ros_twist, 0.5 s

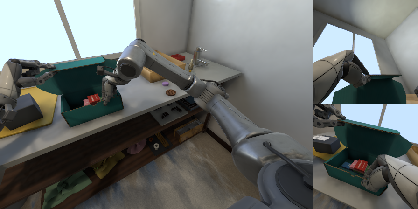R 613 6 73, -7 40 -91, 99 16 0, 0, tips 17 43 133, 19 56 135, 7 48 68, -11 46 60. L 673 150 216, 62 -76 -20, -37 -6 -93, 0, tips 17 -42 134, 19 -55 136, 7 -49 68, -11 -47 60. Base. Head -22 38. Camera 133 -32 394, 73 -30 -62, -38 -92 0

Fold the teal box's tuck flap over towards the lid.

right_twist: {linear: {x: 0.001, y: 0.000, z: -0.001}, angular: {x: 0.00, y: 0.00, z: 0.00}}
right_gripper: {position: 0.000}
right_thumb: {thumb_x: 0.000, thumb_y: 0.000, thumb_z: 0.000}
right_index: {index_x: 0.000, index_y: 0.000, index_z: 0.000}
right_middle: {middle_x: 0.000, middle_y: 0.000, middle_z: 0.000}
right_ring: {ring_x: 0.000, ring_y: 0.000, ring_z: 0.000}
left_twist: {linear: {x: 0.012, y: 0.002, z: -0.001}, angular: {x: 0.00, y: 0.01, z: 0.00}}
left_gripper: {position: 0.000}
left_thumb: {thumb_x: 0.001, thumb_y: -0.003, thumb_z: -0.002}
left_index: {index_x: 0.000, index_y: 0.000, index_z: 0.000}
left_middle: {middle_x: 0.000, middle_y: 0.000, middle_z: 0.000}
left_ring: {ring_x: 0.000, ring_y: 0.000, ring_z: 0.000}
cmd_vel: {linear: {x: 0.000, y: 0.000}, angular: {z: 0.000}}
head: {pan: 0.00, tilt: 0.00}
